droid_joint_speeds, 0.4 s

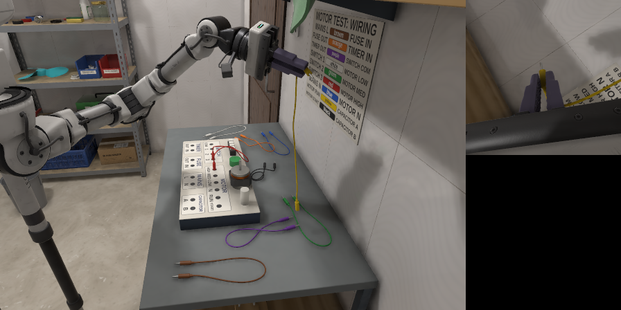R joints -65 82 54 105 -91 -52 -73, 838 39 479, 77 -59 -27, -3 39 -92, 10. Torso joints 675. Base. Camera 622 -579 636, 10 86 -50, 99 -12 -1

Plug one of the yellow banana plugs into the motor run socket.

[0.00, 0.00, 0.00, 0.00, 0.00, 0.00, 0.00, 1.00, 0.000, 0.000, 0.000, 0.000]
